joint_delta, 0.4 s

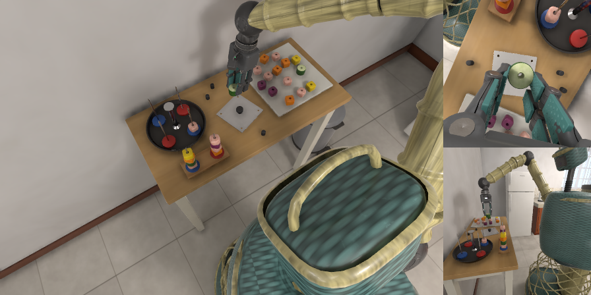R joints 151 12 36 107 -16 -56 98, 630 23 177, -12 18 -98, 86 50 -1, 32. Torso joints 467. Base. Camera 50 148 905, 44 -3 -90, -19 -98 -6

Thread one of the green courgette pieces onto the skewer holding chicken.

R496427556463543505548499 B500500500
